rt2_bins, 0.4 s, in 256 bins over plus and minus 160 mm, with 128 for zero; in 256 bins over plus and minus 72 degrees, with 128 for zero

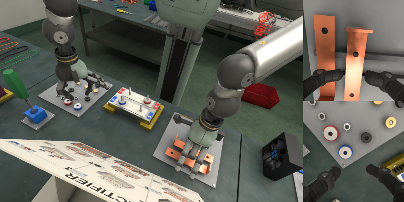R 623 -183 85, -1 0 -100, -87 50 1, 39, tips 0 -29 145, 23 102 129, 0 27 147, -23 102 129. L 584 267 36, 0 -1 -100, -100 -1 0, 30, tips 0 25 129, 23 -102 129, 0 -22 131, -23 -103 129. Base. Camera 903 200 517, -66 -23 -72, -44 89 12

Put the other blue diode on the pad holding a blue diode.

0 135 116 98 128 128 128 176 128 128 128 128 128 128 128 128 128 128 128 128 128 128 128 128 128 128 195 128 128 128 128 128 128 128 128 128 128 128 128 128 128 128
